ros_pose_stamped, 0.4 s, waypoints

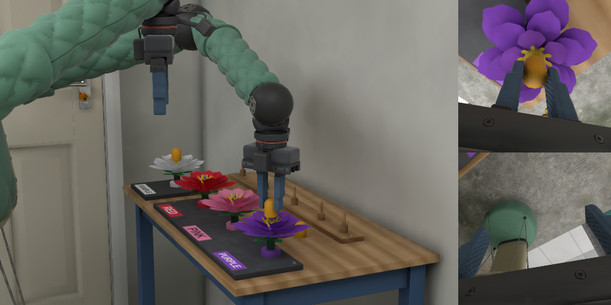R 547 -372 362, 0 0 -100, 0 -100 0, 110. L 759 -206 123, 0 0 -100, 79 -61 0, 26. Camera 612 -1720 565, 4 98 -21, 100 -4 -1
right_pose: {position: {x: 0.5471, y: -0.3723, z: 0.3618}, orientation: {x: 1.000, y: 0.000, z: -0.001, w: 0.000}}
right_gripper: {position: 0.1100}
left_pose: {position: {x: 0.7593, y: -0.2061, z: 0.1231}, orientation: {x: 0.896, y: 0.443, z: -0.001, w: 0.000}}
left_gripper: {position: 0.0256}

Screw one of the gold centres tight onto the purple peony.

right_pose: {position: {x: 0.5473, y: -0.3724, z: 0.3616}, orientation: {x: 1.000, y: -0.001, z: -0.001, w: 0.001}}
left_pose: {position: {x: 0.7592, y: -0.2062, z: 0.1161}, orientation: {x: 0.896, y: 0.443, z: 0.001, w: -0.002}}
left_gripper: {position: 0.0163}
